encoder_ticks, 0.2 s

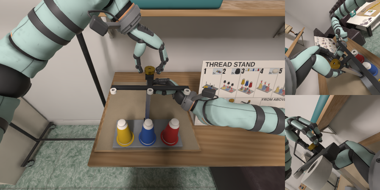R joints 72 72 -65 129 139 22 23, 487 -26 1033, -7 100 5, 100 7 0, 11, tips 13 26 105, 17 49 106, 4 50 105. L joints 104 40 -44 88 137 -102 19, 486 -22 1100, -1 0 -100, -4 100 0, 37, tips 14 -14 104, 20 -64 105, 4 -63 105. Torso joints 160. Base. Head 0 31. Camera 208 -1 1275, 71 0 -71, 0 -100 0
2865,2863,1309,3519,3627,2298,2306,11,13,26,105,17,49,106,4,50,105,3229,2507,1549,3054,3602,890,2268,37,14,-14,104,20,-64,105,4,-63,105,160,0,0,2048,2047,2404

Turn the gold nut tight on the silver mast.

2864,2863,1310,3519,3626,2297,2306,0,14,44,98,17,39,102,4,46,104,3230,2508,1549,3053,3603,889,2268,35,13,-16,104,20,-62,105,5,-62,105,160,0,0,2048,2048,2404
